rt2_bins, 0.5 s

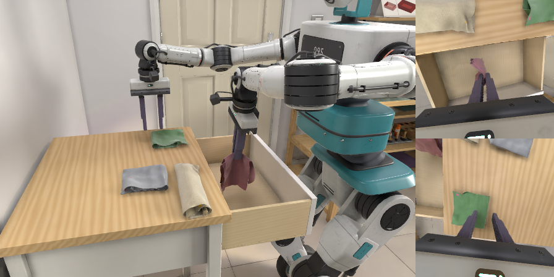R 607 -239 867, 0 0 -100, 100 0 0, 44. L 359 -35 831, 1 -21 -98, 1 -98 21, 8. Base. Camera 636 778 1270, -20 -89 -41, -98 22 0

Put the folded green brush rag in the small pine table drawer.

0 128 128 120 128 134 126 175 128 129 119 124 129 128 242 128 128 128
